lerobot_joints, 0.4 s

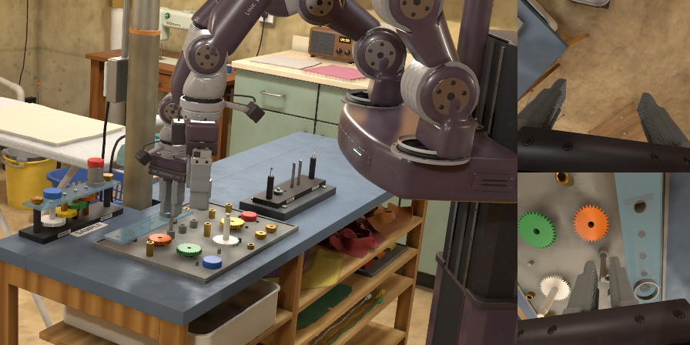R joints 11 55 24 83 0 19 117, 461 -270 79, -1 0 -100, 79 -62 -1, 19. L joints 1 27 12 106 0 34 -1, 445 193 275, 0 0 -100, 0 100 0, 94. Torso joints 889. Base. Camera 551 1513 712, -15 -95 -29, -99 13 8
{"right_j1.pos": 11.3, "right_j2.pos": 54.7, "right_j3.pos": 24.3, "right_j4.pos": 82.9, "right_j5.pos": -0.5, "right_j6.pos": 18.7, "right_j7.pos": 117.1, "right_grip.pos": 20, "left_j1.pos": 0.7, "left_j2.pos": 27.5, "left_j3.pos": 12.1, "left_j4.pos": 106.1, "left_j5.pos": 0.0, "left_j6.pos": 34.2, "left_j7.pos": -0.7, "left_grip.pos": 100, "t1.pos": 889.4, "forward.pos": 0.0, "left.pos": 0.0, "turn_left.pos": 0.0}

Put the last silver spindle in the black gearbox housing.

{"right_j1.pos": 11.4, "right_j2.pos": 55.3, "right_j3.pos": 24.4, "right_j4.pos": 82.5, "right_j5.pos": -0.5, "right_j6.pos": 18.3, "right_j7.pos": 117.1, "right_grip.pos": 20, "left_j1.pos": 0.7, "left_j2.pos": 27.5, "left_j3.pos": 12.1, "left_j4.pos": 106.1, "left_j5.pos": 0.0, "left_j6.pos": 34.3, "left_j7.pos": -0.7, "left_grip.pos": 100, "t1.pos": 889.4, "forward.pos": -0.1, "left.pos": 0.0, "turn_left.pos": 0.0}
